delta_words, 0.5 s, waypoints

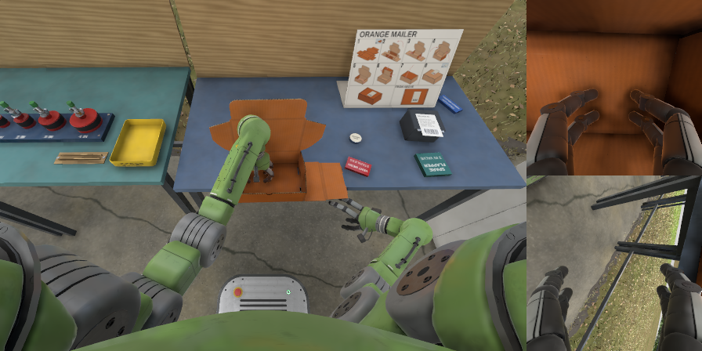R 306 827 310, -61 62 50, -50 -79 37, 126, tips 18 -74 147, 18 74 146, -18 74 147, -18 -74 146. L -24 715 409, 1 100 1, -100 1 -3, 45, tips 18 30 146, 18 -31 146, -18 -30 147, -18 30 146. Base. Head 0 60. Camera 1512, 0 87 50, 100 0 0

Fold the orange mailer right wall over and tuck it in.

R up 40 away 7 ccw 5 tipleft 1 close 6t500505500i500494500m500495500r500506500 L down 10 near 2 tipaway 0 open 3t500501501i500498501m500500500r500498500 B500500500 E501500
